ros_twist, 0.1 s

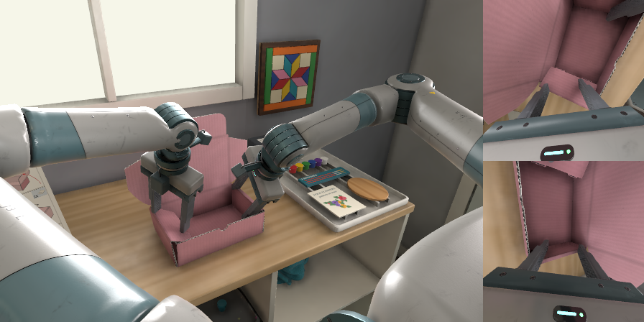R 623 -41 60, 56 5 -83, 83 -10 56, 76. L 618 152 79, 30 1 -95, -82 -50 -27, 76. Base. Camera 13 301 534, 78 -43 -46, -48 -88 1

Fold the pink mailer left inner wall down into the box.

right_twist: {linear: {x: 0.001, y: -0.004, z: -0.001}, angular: {x: 0.00, y: 0.00, z: 0.00}}
right_gripper: {position: 0.074}
left_twist: {linear: {x: 0.001, y: 0.002, z: -0.017}, angular: {x: 0.15, y: -0.29, z: -0.18}}
left_gripper: {position: 0.075}
cmd_vel: {linear: {x: 0.000, y: 0.000}, angular: {z: 0.00}}
